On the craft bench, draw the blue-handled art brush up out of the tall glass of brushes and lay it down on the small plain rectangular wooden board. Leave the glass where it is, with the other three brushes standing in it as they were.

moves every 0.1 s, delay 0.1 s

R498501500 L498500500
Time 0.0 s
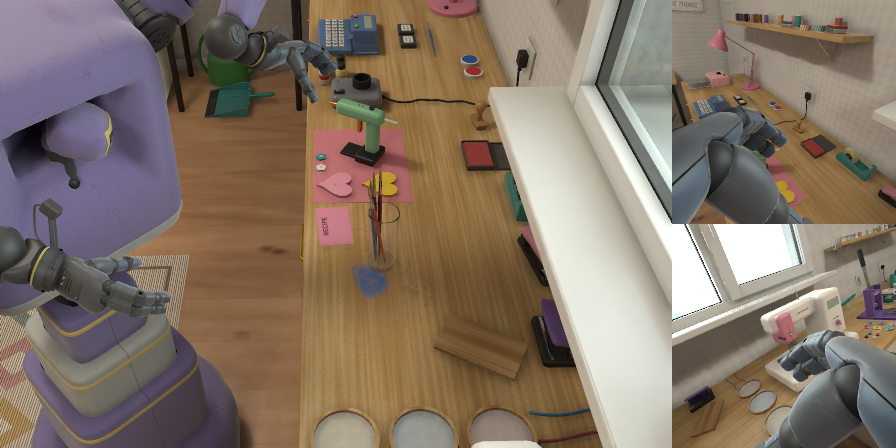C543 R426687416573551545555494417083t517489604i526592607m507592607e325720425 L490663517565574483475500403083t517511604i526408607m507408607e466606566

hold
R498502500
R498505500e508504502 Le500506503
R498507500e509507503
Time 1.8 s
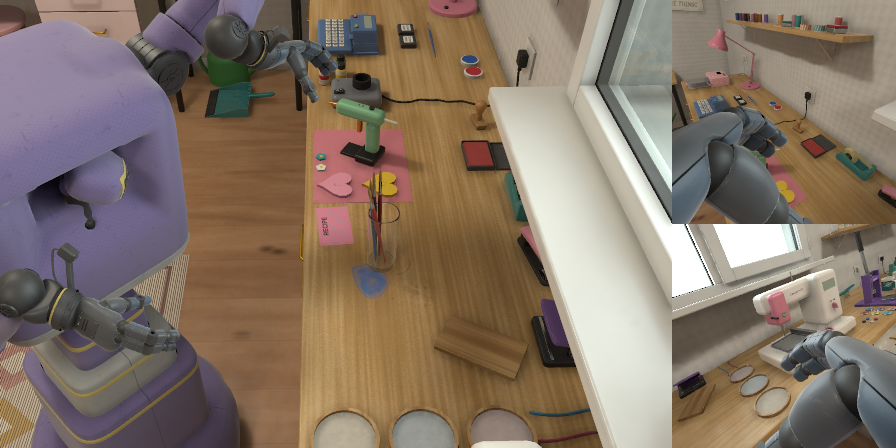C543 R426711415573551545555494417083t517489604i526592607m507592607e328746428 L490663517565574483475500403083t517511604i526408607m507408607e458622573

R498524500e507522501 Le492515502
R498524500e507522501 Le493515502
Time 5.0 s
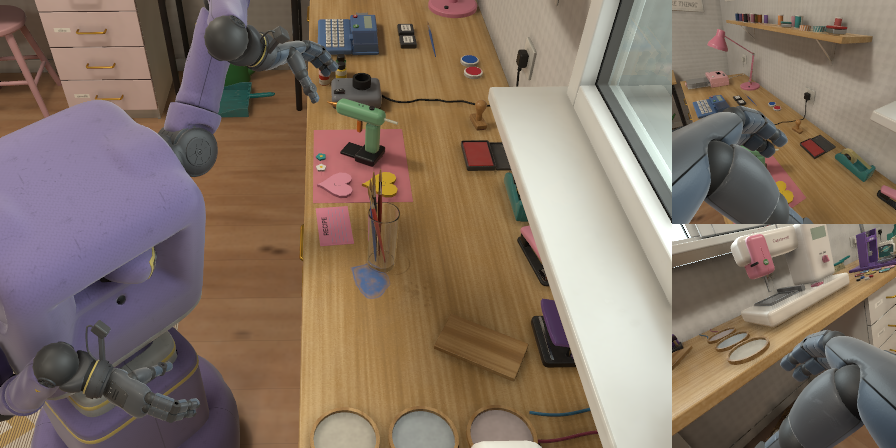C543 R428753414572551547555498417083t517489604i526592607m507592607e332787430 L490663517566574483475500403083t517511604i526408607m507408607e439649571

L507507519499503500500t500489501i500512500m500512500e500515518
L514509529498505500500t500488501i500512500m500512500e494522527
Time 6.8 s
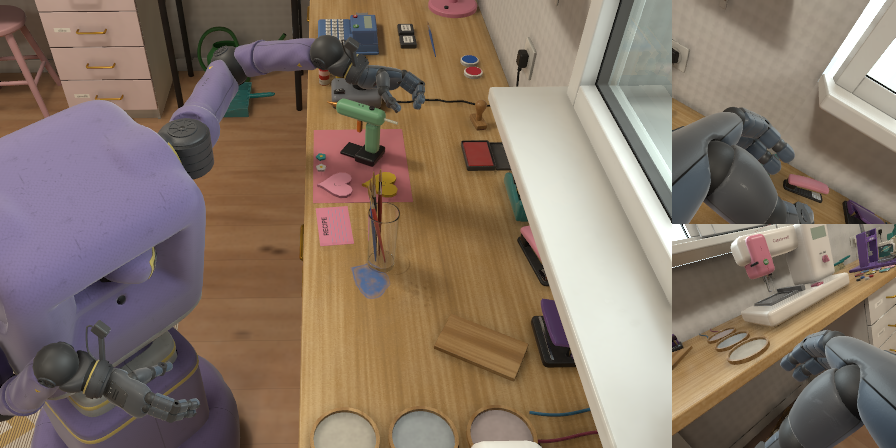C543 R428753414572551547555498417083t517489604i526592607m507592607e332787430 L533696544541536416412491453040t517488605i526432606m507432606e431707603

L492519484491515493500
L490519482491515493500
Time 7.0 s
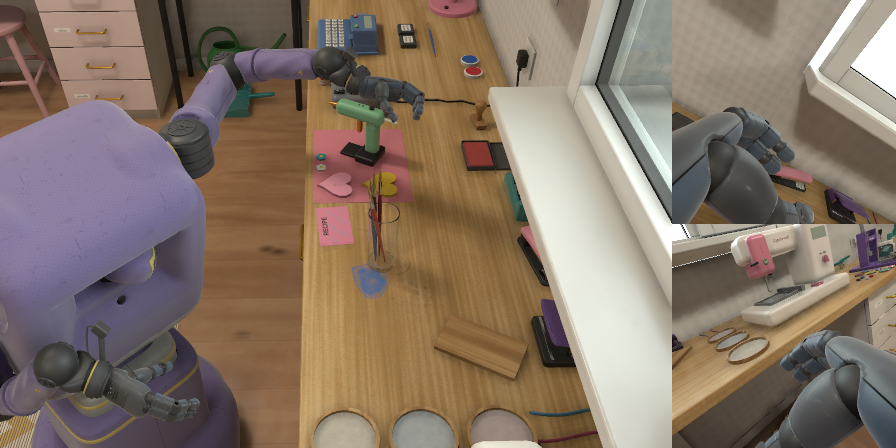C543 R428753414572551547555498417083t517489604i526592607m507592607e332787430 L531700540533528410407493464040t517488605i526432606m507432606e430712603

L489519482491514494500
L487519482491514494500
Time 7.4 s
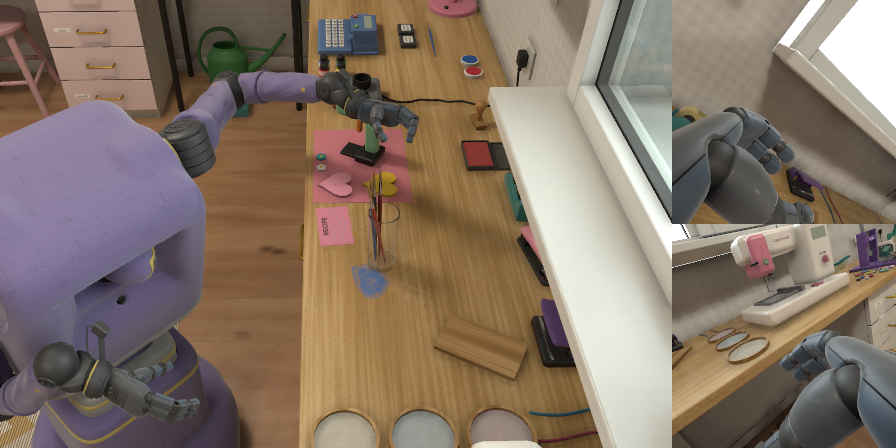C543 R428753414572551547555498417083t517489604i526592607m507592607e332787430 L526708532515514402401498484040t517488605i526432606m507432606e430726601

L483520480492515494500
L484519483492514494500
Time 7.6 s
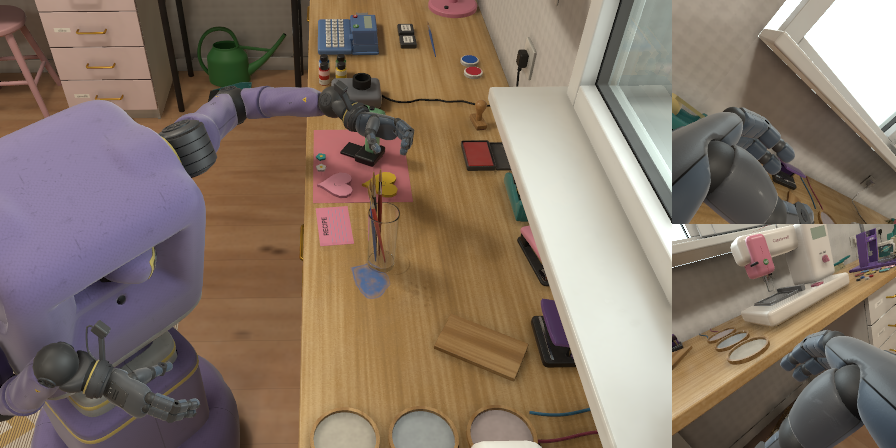C543 R428753414572551547555498417083t517489604i526592607m507592607e332787430 L523712528505507400400502495040t517488605i526432606m507432606e431736598

L485517485493512495500
L487514488495509496500
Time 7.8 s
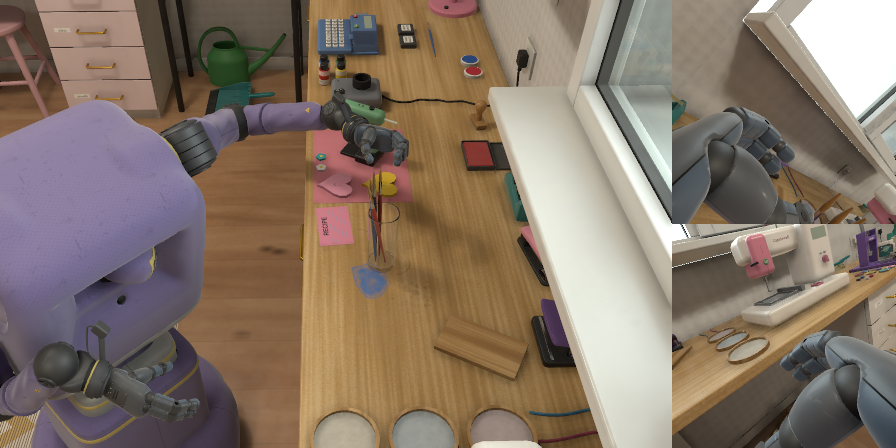C543 R428753414572551547555498417083t517489604i526592607m507592607e332787430 L520716524496501400400506504040t517488605i526432606m507432606e432744594

L490510492497507497500
L494505496498504498500
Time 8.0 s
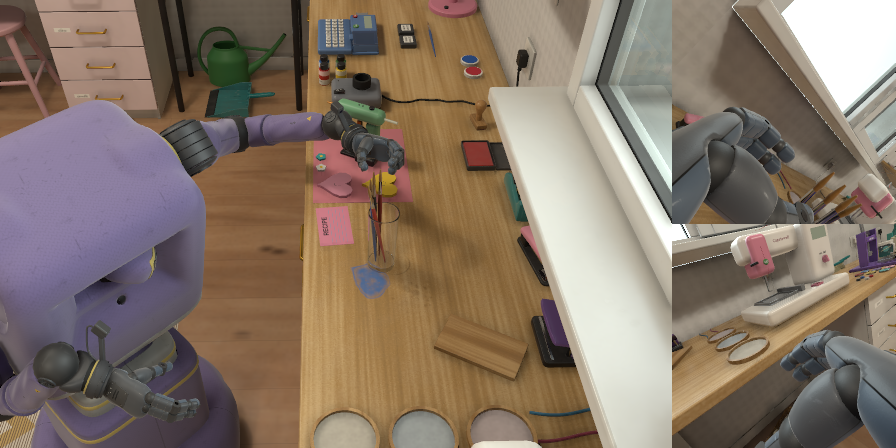C543 R428753414572551547555498417083t517489604i526592607m507592607e332787430 L518718522490499400401508510040t517488605i526432606m507432606e432749592

hold
hold
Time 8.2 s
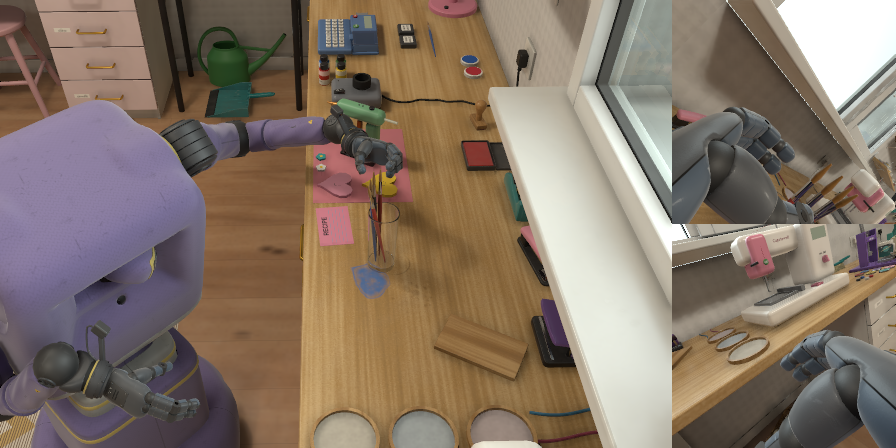C543 R428753414572551547555498417083t517489604i526592607m507592607e332787430 L517718522489498401401509511040t517488605i526432606m507432606e432750591

hold
L498500500
hold
L496500500
hold
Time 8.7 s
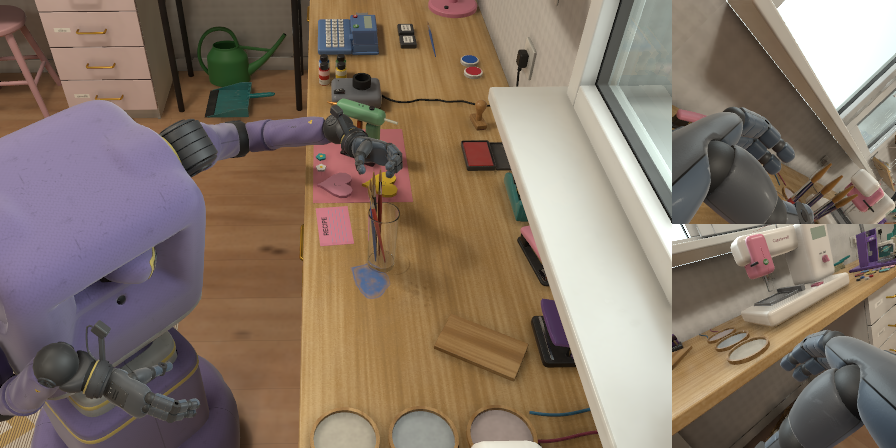C543 R428753414572551547555498417083t517489604i526592607m507592607e332787430 L517718522489498401401509511040t517488605i526432606m507432606e431750591

hold
hold
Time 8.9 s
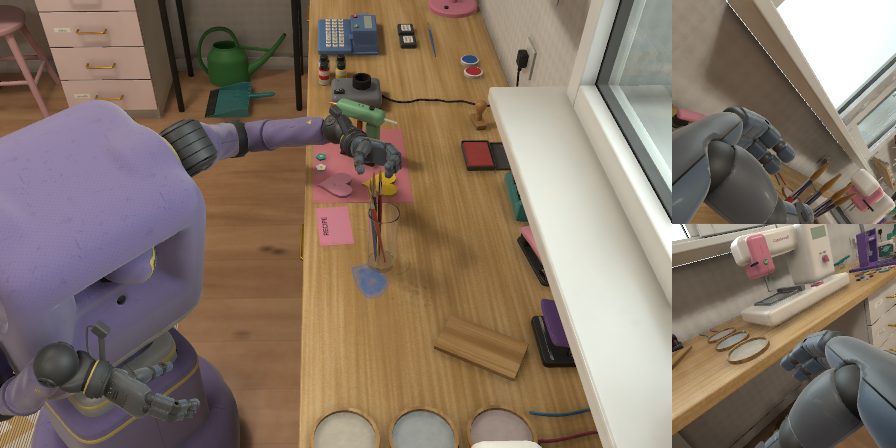C543 R428753414572551547555498417083t517489604i526592607m507592607e332787430 L517718522489498401401509510040t517488605i526432606m507432606e431750591

L500501491500499500500
L502502481500498500500
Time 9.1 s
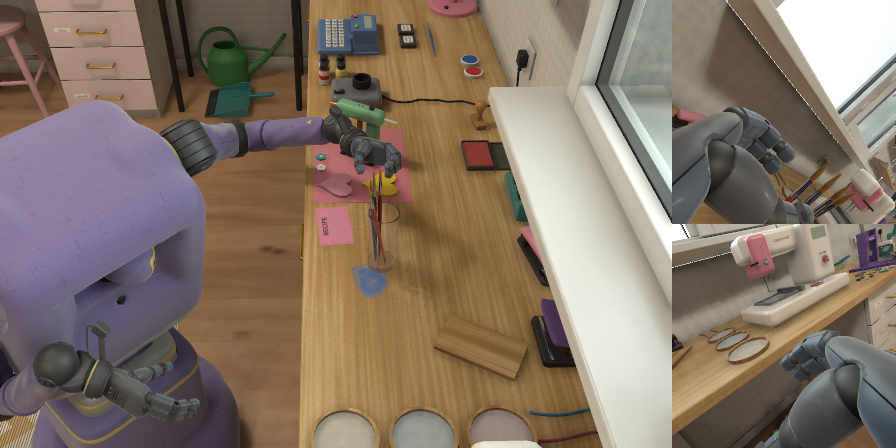C543 R428753414572551547555498417083t517489604i526592607m507592607e332787430 L517718522490498401401509510040t517488605i526432606m507432606e432749591

L501504472500497500500e514494500
L498504469500496500500e515489502
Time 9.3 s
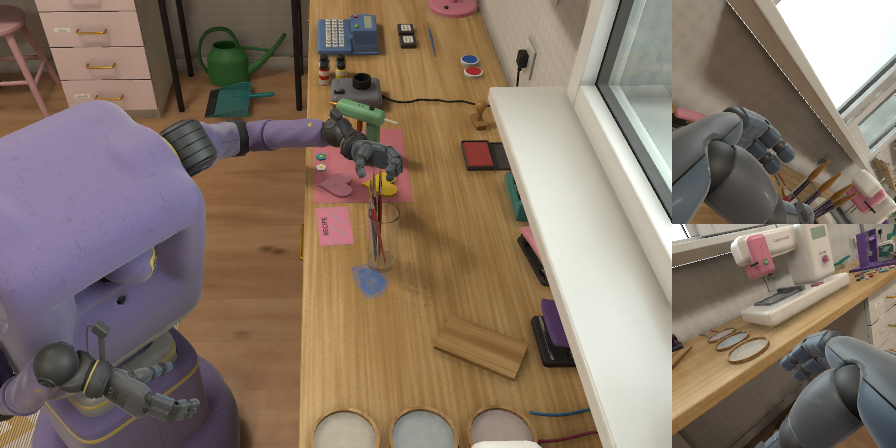C543 R428753414572551547555498417083t517489604i526592607m507592607e332787430 L518719516491498400401509509040t517488605i526432606m507432606e434748591

L494503472e513487504
L492502479e512488503
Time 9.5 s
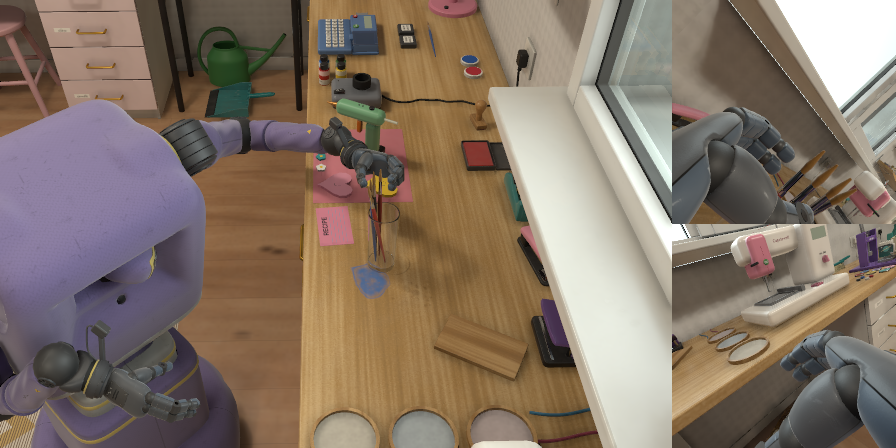C543 R428753414572551547555498417083t517489604i526592607m507592607e332787430 L518720509494498400401509506040t517488605i526432606m507432606e436745593

L492501484500499500500e510490502
L492500487e509491502
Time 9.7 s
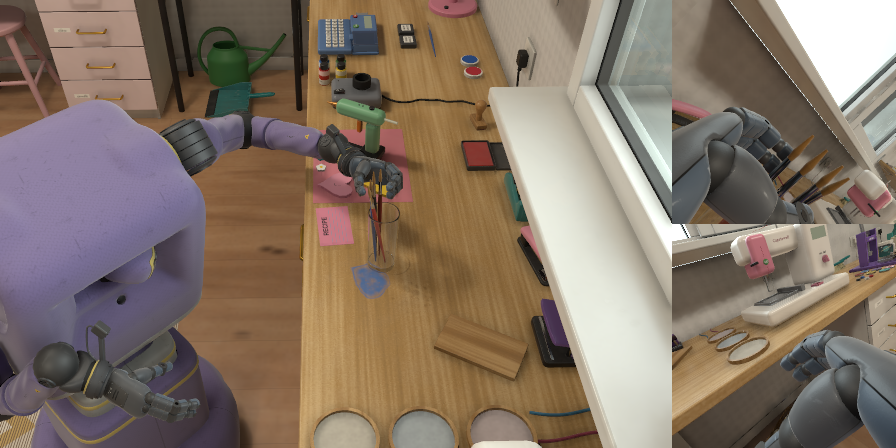C543 R428753414572551547555498417083t517489604i526592607m507592607e332786430 L516720505494498400401509506040t517488605i526432606m507432606e437742594

L493500492
hold
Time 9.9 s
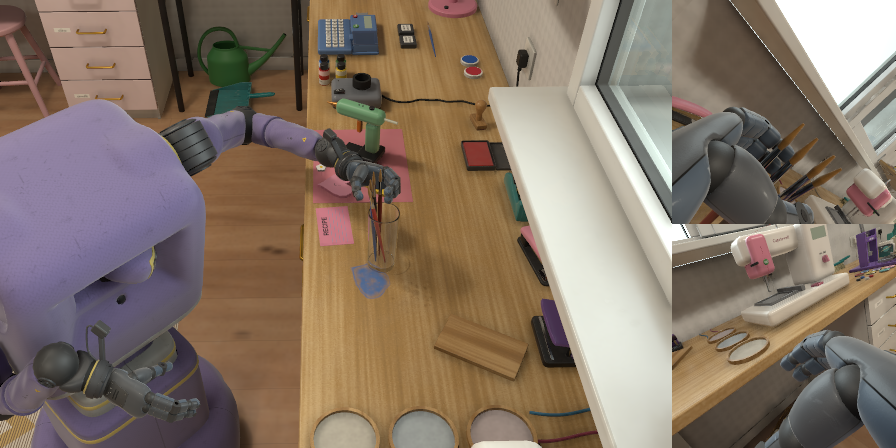C543 R428753414572551547555498417083t517489604i526592607m507592607e332787430 L515720503495498400400509505040t517488605i526432606m507432606e437740595

hold
hold
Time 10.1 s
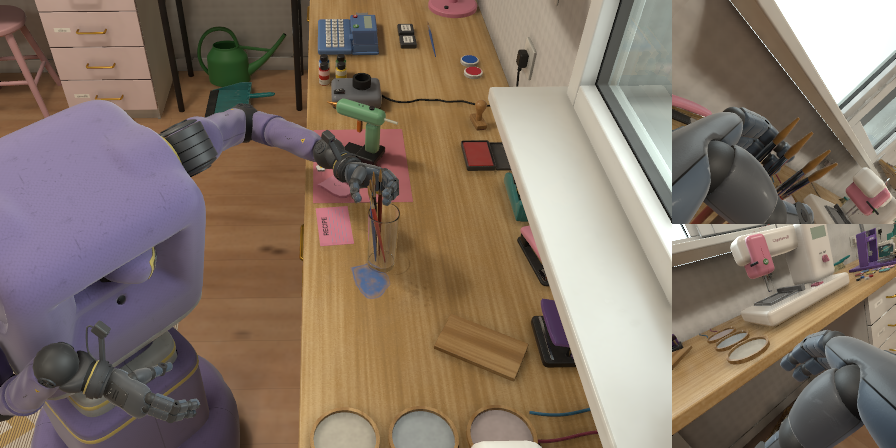C543 R428753414572551547555498417083t517489604i526592607m507592607e332787430 L515720503495498400400509505040t517488605i526432606m507432606e437740595

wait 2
L499499500t500488500i500512500m500512500
L499499499t500495500i500505500m500505500
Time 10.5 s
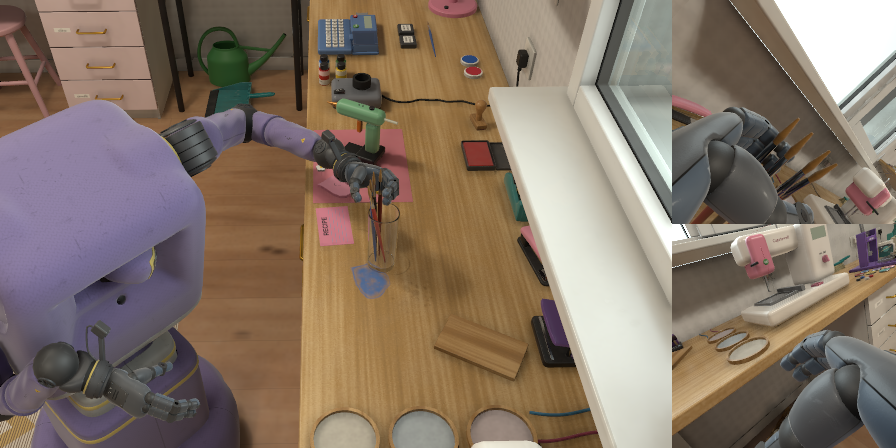C543 R428753414572551547555498417083t517489604i526592607m507592607e332787430 L515720503495498400400509505037t517486605i526434606m507434606e437740595

L499499499t500495500i500505500m500505500
Lt500497500i500505500m500505500
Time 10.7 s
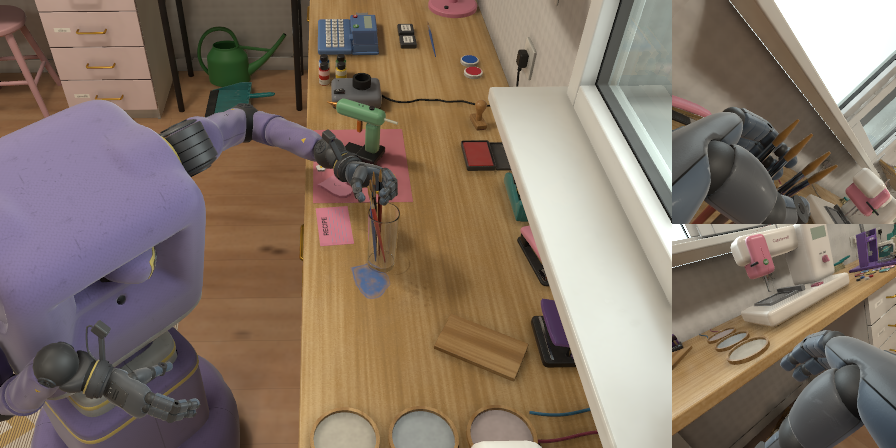C543 R428753414572551547555498417083t517489604i526592607m507592607e332787430 L515720502495498400400509505027t517482605i526439606m507439606e438740595

L498499500i500505500m500505500
Li500505500m500505500
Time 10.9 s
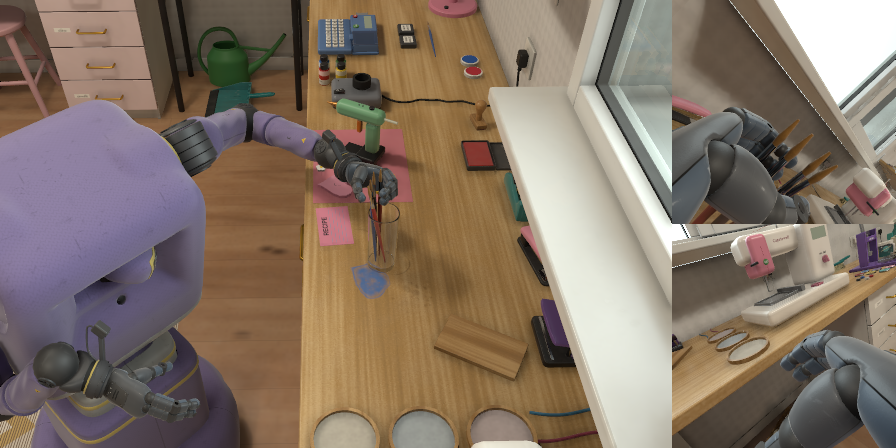C543 R428753414572551547555498417083t517489604i526592607m507592607e332787430 L515720503495498400400509505022t517480605i526442607m507442607e438740595

Lt500496500i500505500m500505500
Lt500496500i500505500m500505500
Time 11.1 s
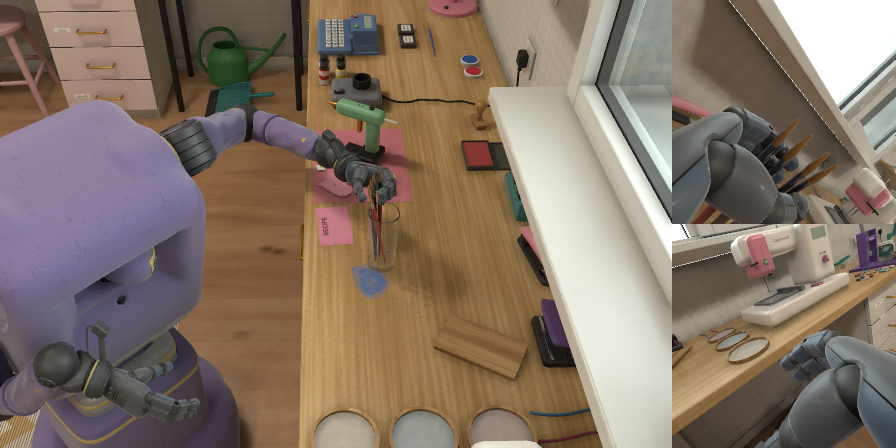C543 R428753414572551547555498417083t517489604i526592607m507592607e332787430 L515720503495498400400509505019t517479605i526444607m507444607e438740595

Lt500496500i500505500m500505500
Lt500496500i500505500m500505500
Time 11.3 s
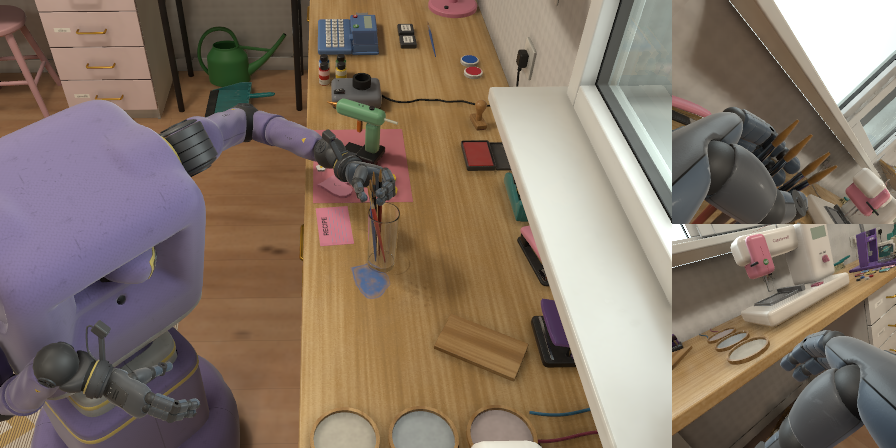C543 R428753414572551547555498417083t517489604i526592607m507592607e332787430 L515720503495498400400509505013t517476606i526448607m507448607e438740595

Lt500496500i500505500m500505500
Lt500496500i500505500m500505500
